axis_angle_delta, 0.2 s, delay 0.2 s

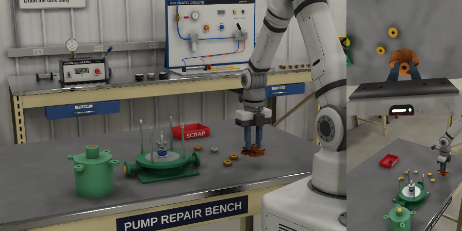R 462 -133 72, 0 -1 -100, -32 -95 1, 27. Camera -557 1069 544, 74 -63 -23, -65 -76 -2

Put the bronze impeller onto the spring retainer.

position: 4.5 6.6 8.3; rotation: 0.73 0.60 0.33 0.1; gripper: 1.6
